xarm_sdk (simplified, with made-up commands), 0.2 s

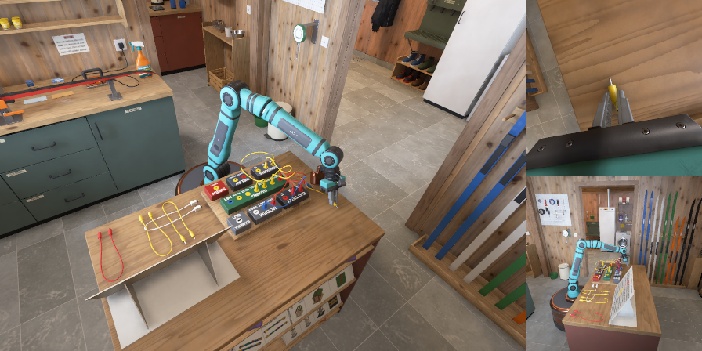R 657 499 15, 34 9 -94, 27 -96 0, 12. Base. Camera 1442 -65 979, -71 20 -67, 23 97 4
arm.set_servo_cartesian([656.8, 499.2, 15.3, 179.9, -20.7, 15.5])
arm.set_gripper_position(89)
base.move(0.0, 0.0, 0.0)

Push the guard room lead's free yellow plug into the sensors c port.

arm.set_servo_cartesian([656.0, 498.7, 28.5, 179.8, -20.7, 15.5])
arm.set_gripper_position(0)
base.move(0.1, 0.1, 0.0)
